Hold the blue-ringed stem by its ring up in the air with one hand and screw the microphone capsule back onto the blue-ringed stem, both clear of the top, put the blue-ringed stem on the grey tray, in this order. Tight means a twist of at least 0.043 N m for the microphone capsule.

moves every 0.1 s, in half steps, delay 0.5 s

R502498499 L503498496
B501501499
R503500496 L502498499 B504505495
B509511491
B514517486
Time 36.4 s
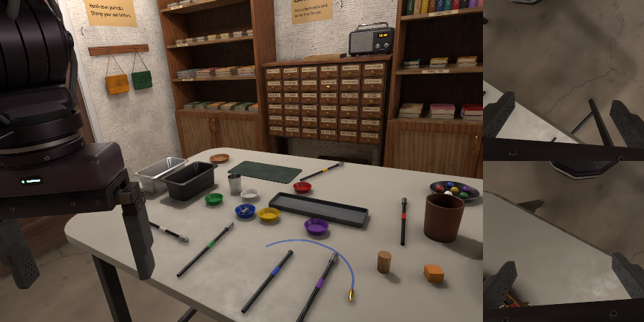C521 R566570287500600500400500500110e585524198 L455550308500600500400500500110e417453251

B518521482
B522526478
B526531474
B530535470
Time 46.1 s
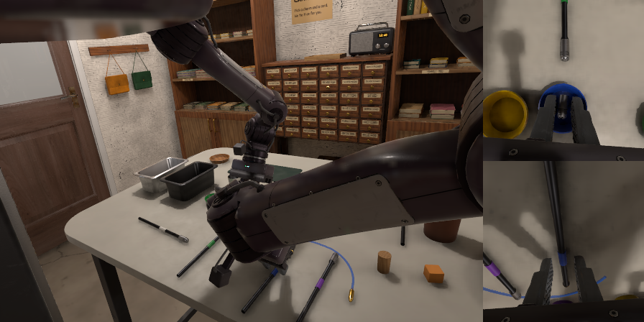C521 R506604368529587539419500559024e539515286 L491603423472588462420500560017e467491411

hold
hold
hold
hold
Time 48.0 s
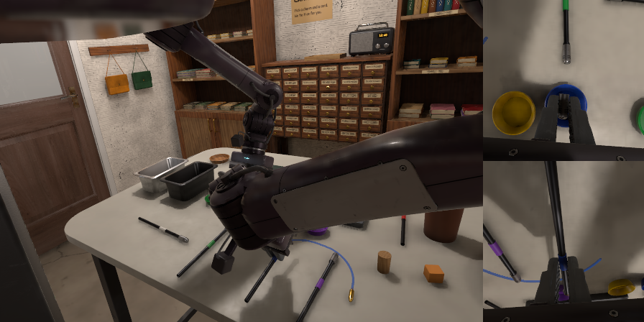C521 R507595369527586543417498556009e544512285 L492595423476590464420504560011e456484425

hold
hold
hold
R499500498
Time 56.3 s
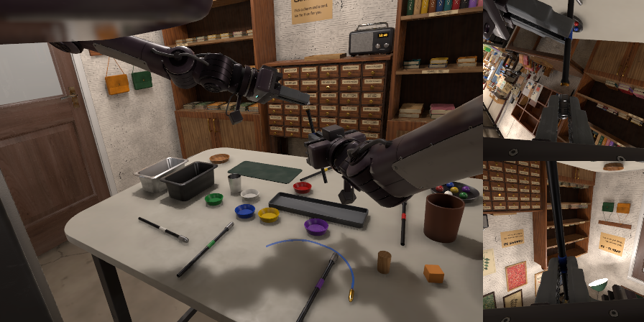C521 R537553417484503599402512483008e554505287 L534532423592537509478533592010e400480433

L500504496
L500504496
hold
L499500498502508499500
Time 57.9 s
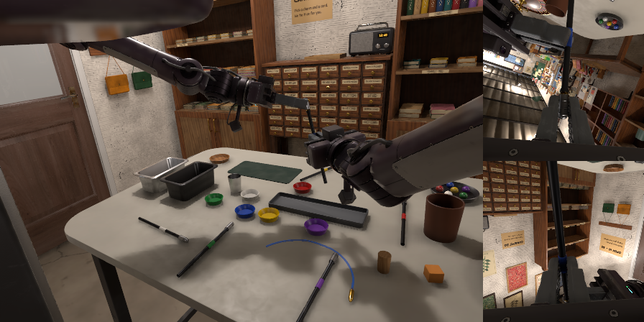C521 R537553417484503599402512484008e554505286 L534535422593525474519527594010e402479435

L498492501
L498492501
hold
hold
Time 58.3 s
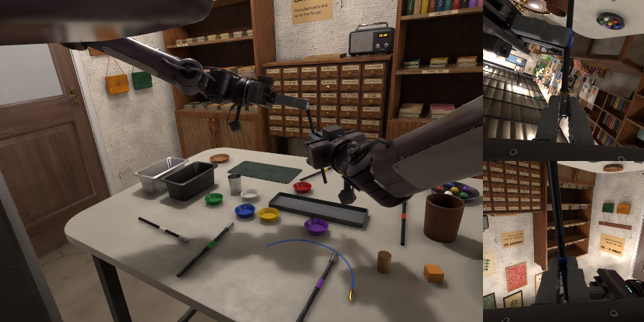C521 R536553417484503599402512484008e554505286 L534535422593524474519527594010e402479435

L500496500500500500519
hold
hold
L497496499
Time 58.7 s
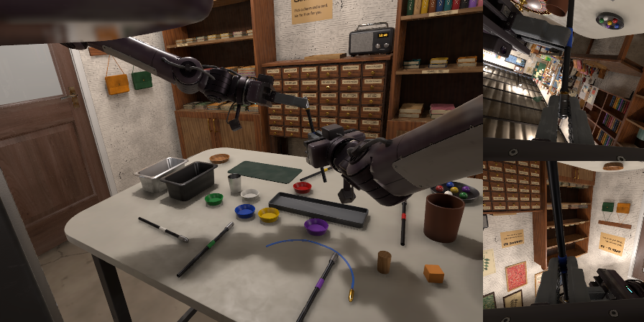C521 R536552417484503599402512483008e554505286 L533534422593525474519527594010e402478435

hold
hold
hold
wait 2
R505496497500498491500 L501500497501502506500
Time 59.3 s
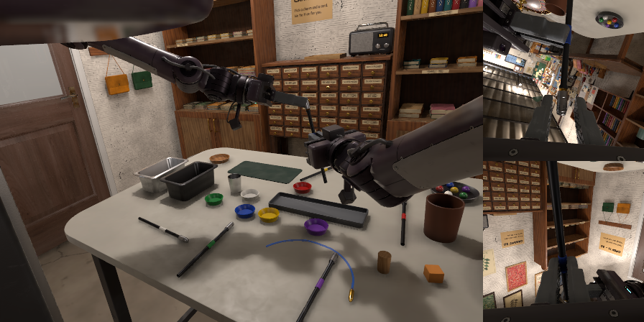C521 R537553417484503599402512483008e554505286 L534534423593525474519526595029e402478435

R511494496496496481500 L501500497503504514500
R520492495495492471500 L501498497504506523500
R525488495493488463500e541458507 L501500497506508531500e524464518
R528486496491486459500 L501498497507510533500
R528484496492488457500 L503498496507510533500
R521484497493490463500 L501500497505508529500
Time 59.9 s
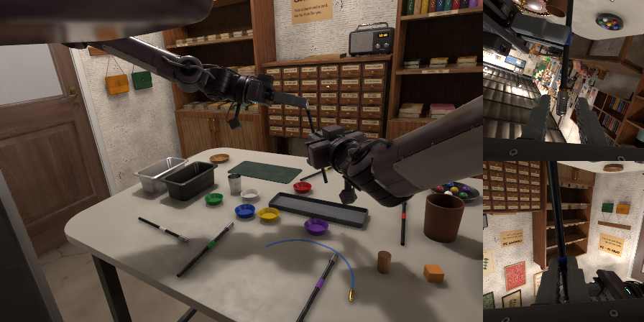C521 R537553417483503599403515483008e555505286 L533534423593527474519527594029e402478435

R515484498494492469500 L499498498505506525500
R509486500496492477500 L497498499504506519500
R506490499498494485500 L497496499502504512500
R503494498498498492500
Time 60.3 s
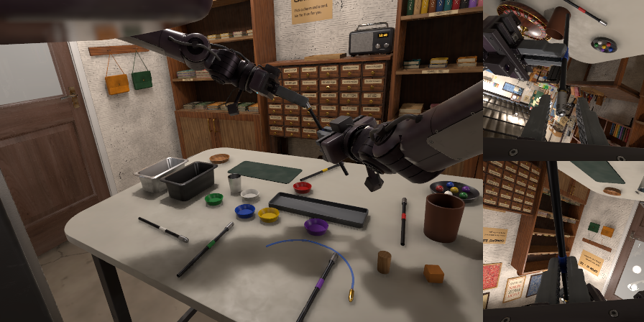C521 R542551417478514596411539474008e563496287 L534534423583546470519527594029e406471439

hold
hold
R497498499
hold
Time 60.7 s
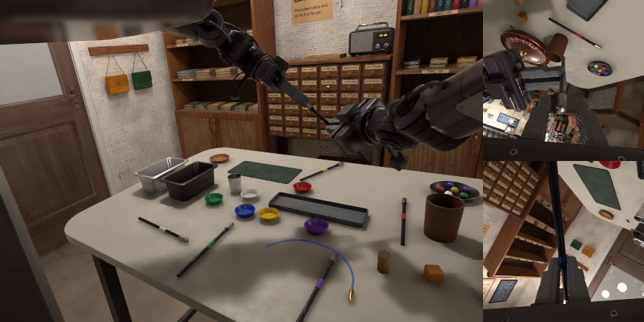C521 R546548416476524594426557466008e568489286 L534534423571562468519527594029e412466441

hold
hold
R497498499
hold
hold
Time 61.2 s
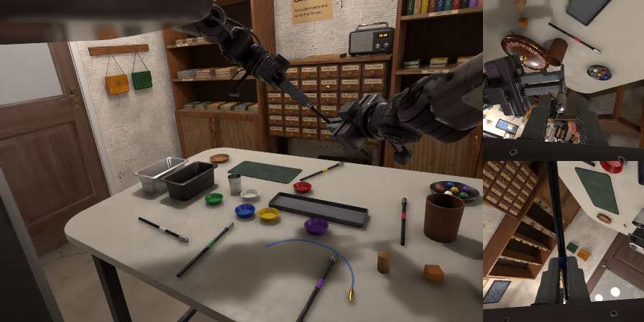C521 R547547416476526593428560465008e569488286 L534534423569564468519527594029e413466442

hold
L498500497
L497500495500500500479
hold
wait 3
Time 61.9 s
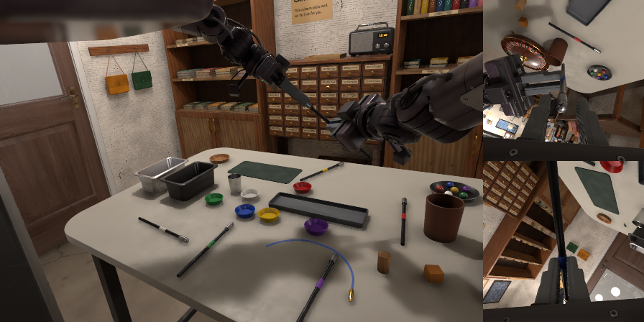C521 R547547417476526593428560465008e569488286 L534534423569564468519527594029e413466442

L498498497
hold
hold
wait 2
L499500498506506499500
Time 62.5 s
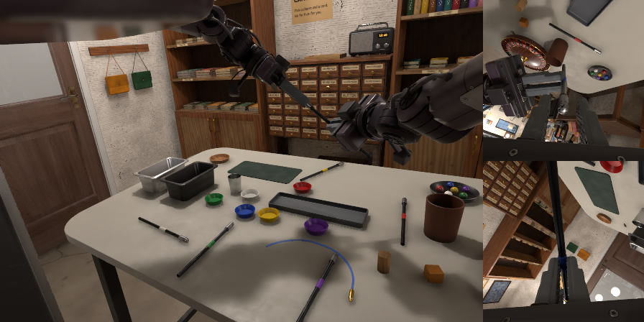C521 R547547417476526593428560465008e569488286 L534534422569564468519527594029e413466441

L499500498535532485500
L499498498564560471500
L497498499574570465500e513474507
L497498499578572463500
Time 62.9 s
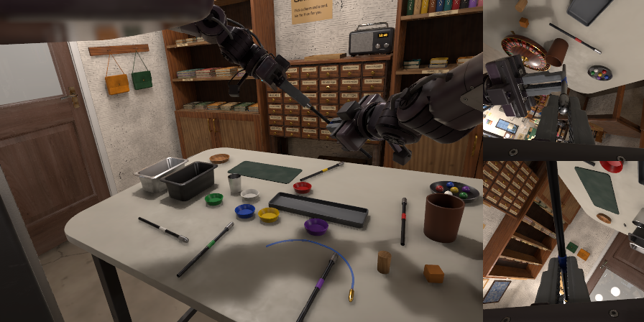C521 R547547417476526593428560465008e569488286 L534534422569564468519527594011e413466441

L499498498579572465500
L499498498579572465500
L499498498580572462500
L497498499578572463500e516474505
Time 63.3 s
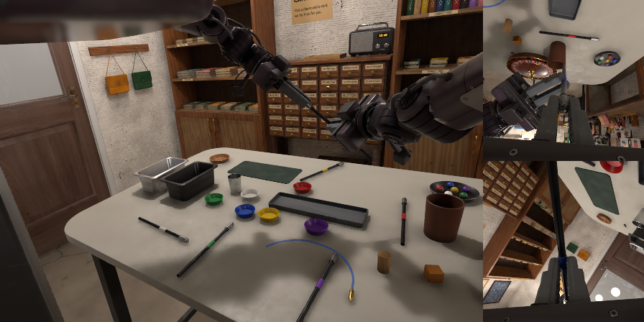C521 R547547417476526593428560465008e569488286 L534534422569565467549491587011e414464442

L497498499579572465500
L499498498579572465500
L499498498578572463500
R498498497 L499498498578574463500
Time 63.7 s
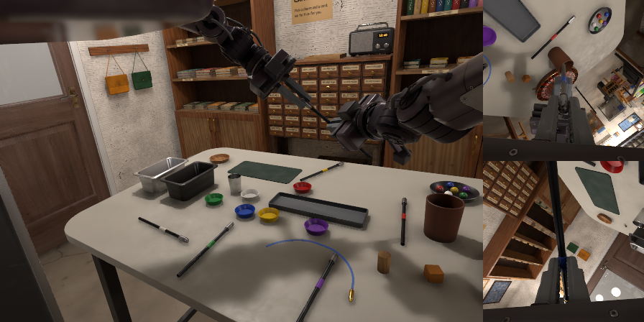C521 R547547417476526594428560465008e568488286 L534535422569565467572436527011e416458443

L499498498580574462500
L499496498580572462500
L499496498578572463500e510490501
L499498498578572463500e507498501
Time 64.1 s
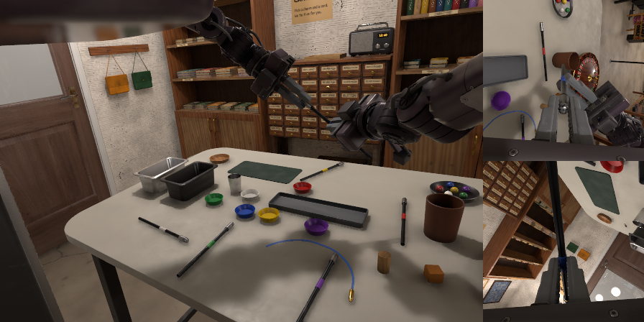C521 R547547417476526594428560465008e569489286 L534535422569565468544427448011e418453444

L499498498578572463500e503506501
L499498498578574463500e503508501
L499498498579574465500e507502501
L499498498573568466508
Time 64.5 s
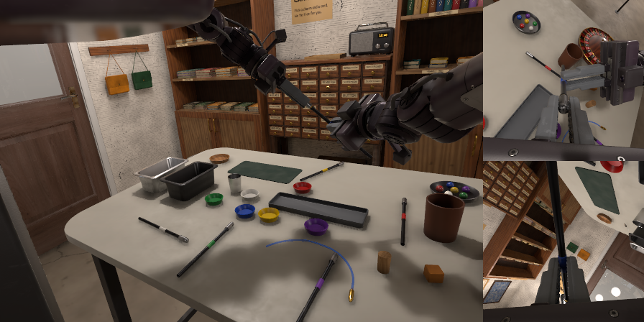C521 R547547417476526594428560465008e569488286 L534535422569565468484470406011e421448444

L499498498544542480500
L498498497515514494500
hold
hold
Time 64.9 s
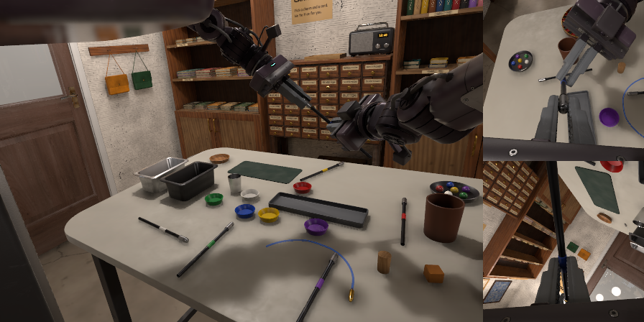C521 R547547417476526594428559465008e569489286 L534535422569565468436535432011e421448444

hold
hold
hold
hold
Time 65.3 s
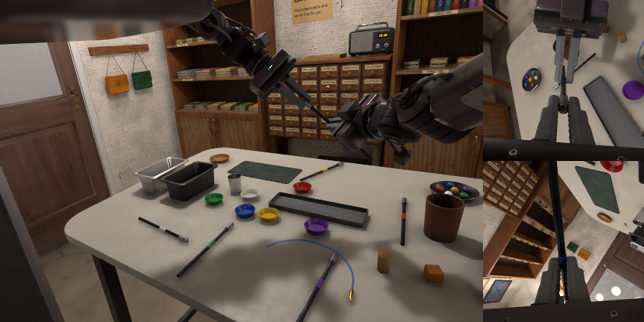C521 R547547416476526594428559465008e568488286 L534535422569565468428558463015e422446444

hold
L497500499
hold
L497498499
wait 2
L499498498467468514500
L499498498432436529500
L496500497421428535500
L497500499422428537500
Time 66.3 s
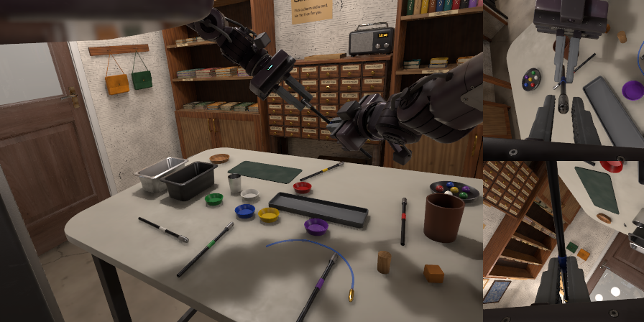C521 R547547417476526593428560465008e569488286 L534535422569565468428558462019e422446444

L497498499422426537500e497522499
L499498498421426535500
L499498498421426535500
L497500499422428537500
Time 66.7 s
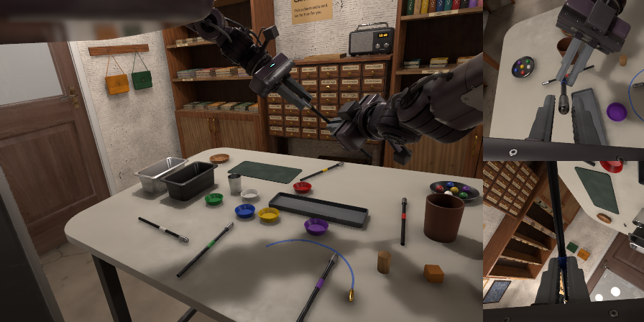C521 R547547417476526593428560465008e569488286 L534535422569564468439529426019e420449444

L499498498422426537500
L499498498421426535500
L498498497421426535500e498522497
L498498497421426535500
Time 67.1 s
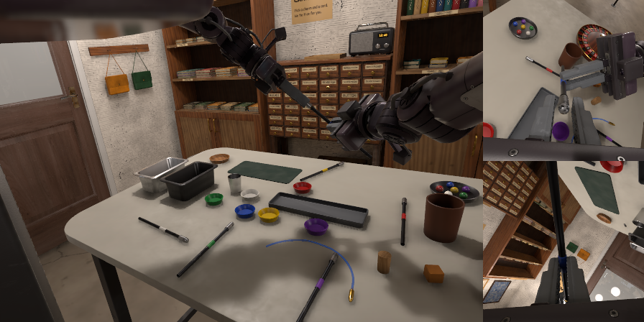C521 R547547417476526593428560465008e568488286 L534535422569564467490464407019e417455444

L499498498421428535500
L499498498422428537500
L499498498422428537500e503518496
L498498497421428535500
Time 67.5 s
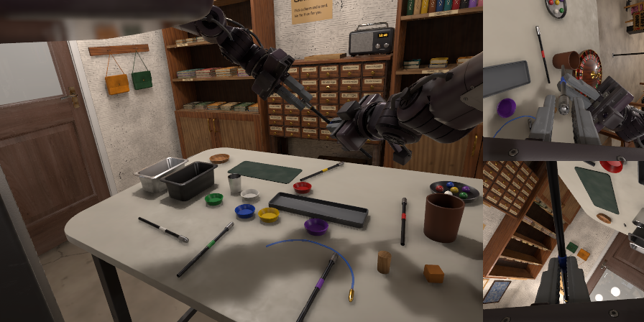C521 R547547417476526593428560465008e568488286 L534535422569564468549425456019e415461443

L498498497421426535500
L499500498422426537500
L499500498422428537500
L498498497421428535500e504516495
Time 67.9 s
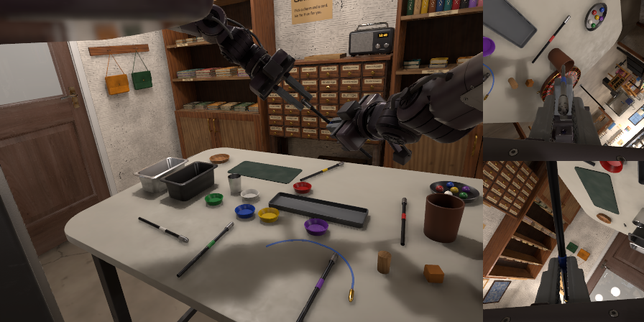C521 R547547417476526593428560465008e569488286 L534534422569565468572441536019e413466441

L497498499421426535500
L497498499421426535500
L498500497421426535500
L499498498427432534490
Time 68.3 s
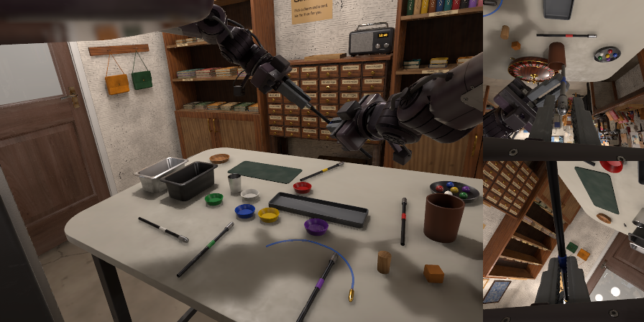C521 R547547417476526593428560465008e569488286 L534535422569565468543499590019e412471440

L499498498454460521500
L499498498485486506500
hold
hold
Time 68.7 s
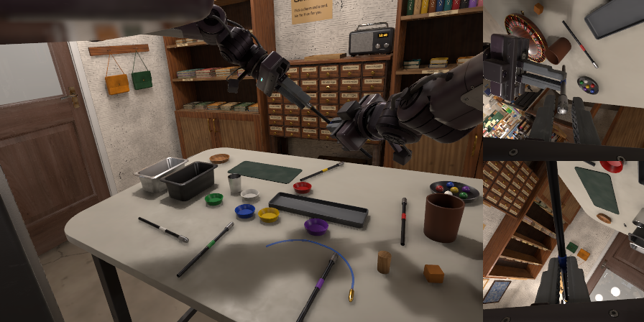C521 R547547417476526593428560465008e569488286 L534535422569564468482558579019e411475438

hold
hold
hold
L499500498535532485500
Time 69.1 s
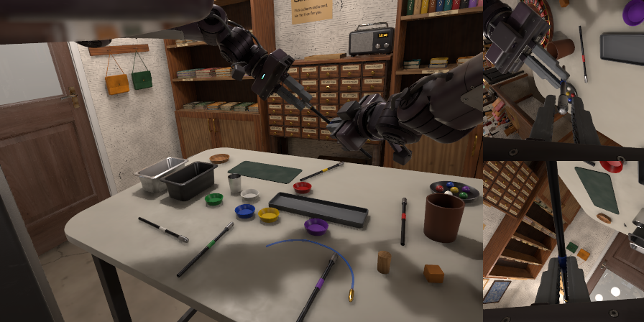C521 R547547417476526593428560465008e569488286 L534535422569565468456573552012e411478437

L499500498567564469500e509476511
L497498499577572466500
L497498499581574464500
L499498498580574462500
L499498498578572463500
L499498498579572465500
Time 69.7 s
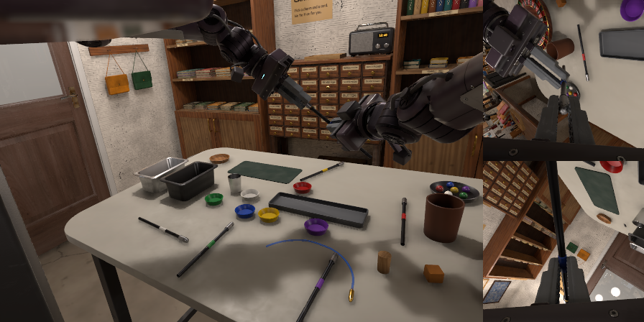C521 R547547417476526593428560465008e569488286 L534535422569565468466568565011e411478437

L499498498581574464500e512474509
L499498498581574464500
L499498498578572463500
L498498497578572463500
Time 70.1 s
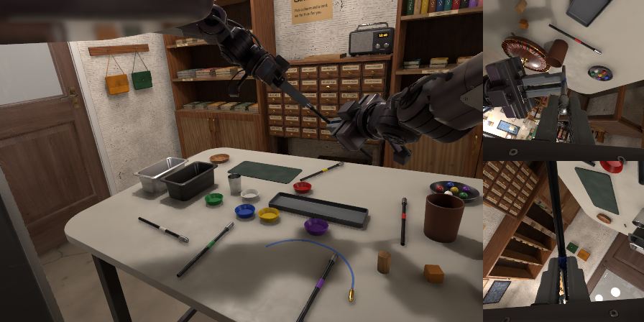C521 R547547417476526593428560465008e569488286 L534535422569564467527518594011e412472439

L496498497579572465500
L499498498581574464500e513474507
L499500498580574462500
L499498498578574463500
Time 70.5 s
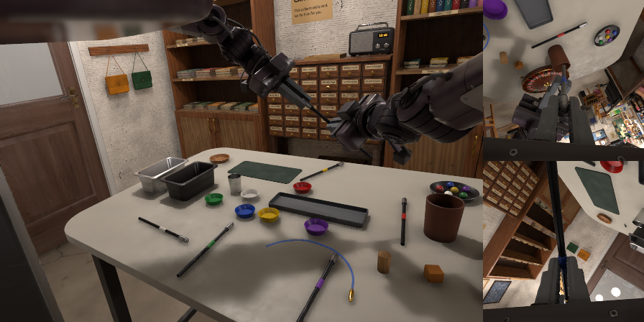C521 R547547417476526593428560465008e569488286 L534535422569565468569454556011e413467441

L497498499579572465500
L497498499581572464500
L498498497578574463500e514474504
L499498498578574463500
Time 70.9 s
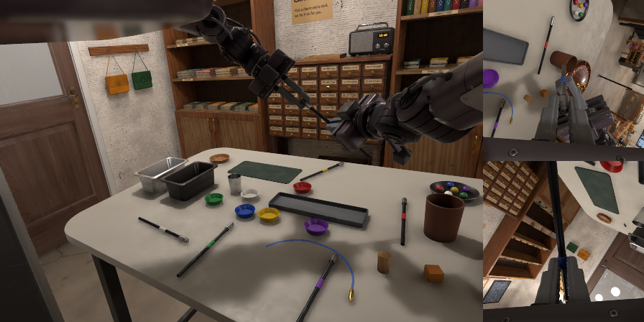C521 R547547417476526593428560465008e569488286 L534535422569565468561424477011e414462442

L499498498581574464500
L499498498579572465500
L497500499578574463500e523474503
L497500499578574463500
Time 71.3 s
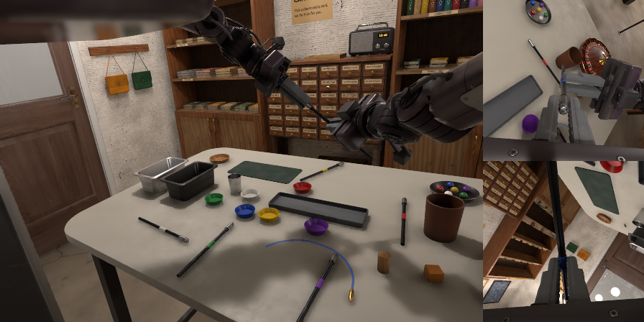C521 R547547417476526593428560465008e569488286 L534535422569565468509449415011e416457443

L497498499574568465508
L497498499546542479500
L499498498515514494500
hold
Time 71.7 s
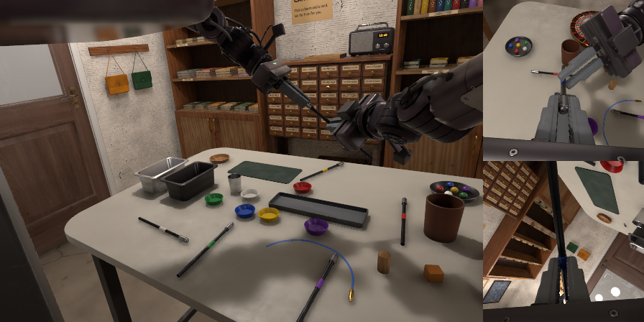C521 R547547417476526593428560465008e569489286 L534535422569565468450510414011e419452444

hold
hold
hold
hold
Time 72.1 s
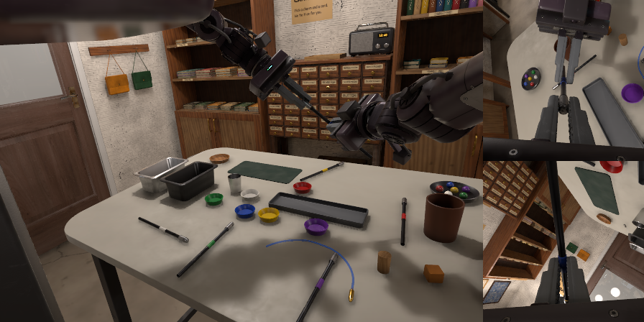C521 R547547417476526593428560465008e569488286 L534535422569564467428558461011e421447444

L496498497466468517500
L496498497433436531500
L496500497423428534500
L497500499421426535500e493526499
L499498498422426537500
L499498498421428535500
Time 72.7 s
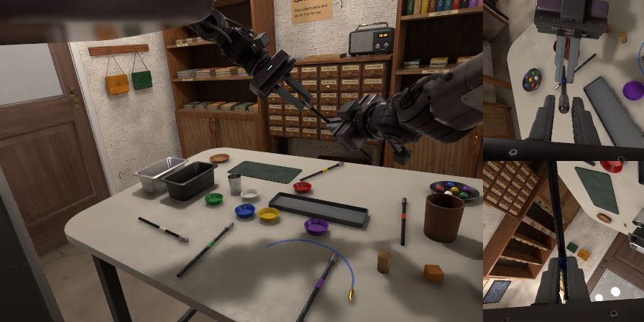C521 R547547417476526593428560465008e569488286 L534535422569564467428558463019e422447444

L499498498421426535500
L499498498422426537500
L499498498421428535500e501520497
L497500499421426535500
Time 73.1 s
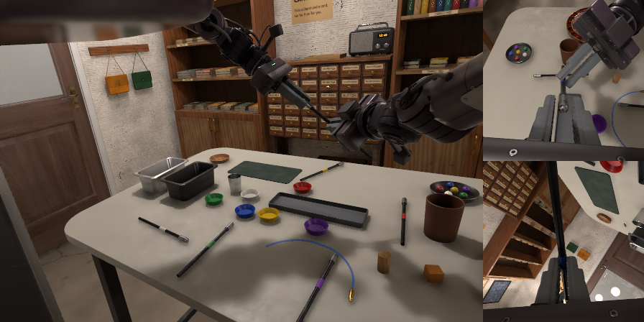C521 R547547417476526593428560465008e569489286 L534535422569564468454504411019e418452444

L497500499422426537500
L498498497421428535500
L499498498421426535500
L499498498422426537500
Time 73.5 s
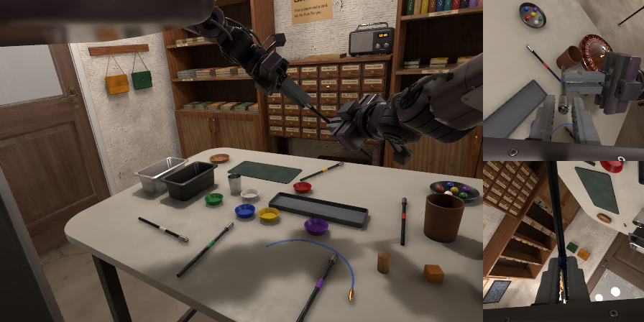C521 R547547417476526593428560465008e569489286 L534534422569565468514444418019e416458443

L499498498421428535500e503518496
L498498497421428535500
L498498497422428537500
L498500497422426537500
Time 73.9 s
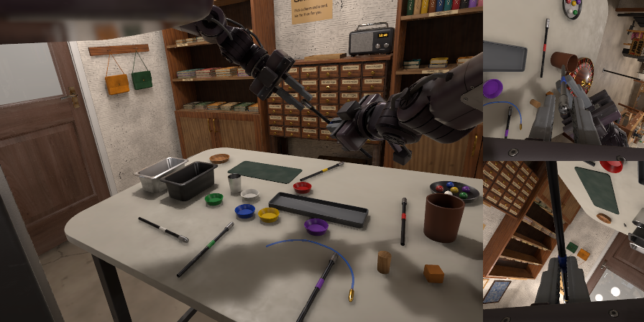C521 R547547417476526593428560465008e569488286 L534535422569564468563424485019e414463442

L499500498421426535500
L498498497421428535500
L499498498421428535500e504516495
L499498498421426535500
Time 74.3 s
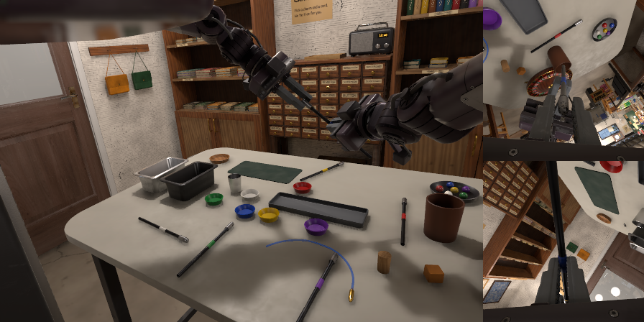C521 R547547417476526593428560465008e569488286 L534535422569564468567459562019e412468441

L499498498421426535500
L499500498427432534490
L497500499454458521500
hold
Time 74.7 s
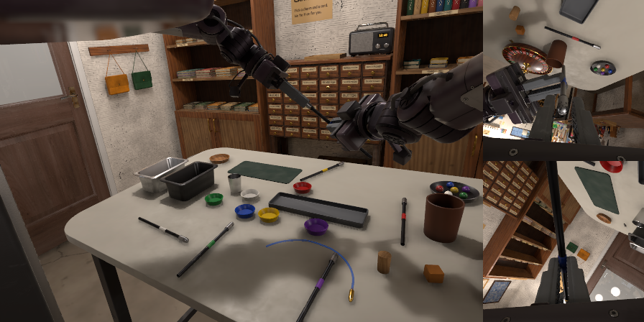C521 R547547417476526593428560465008e569488286 L534535422569565468522524595019e411473439

hold
L499498498500500500500
hold
L499498498500500500497
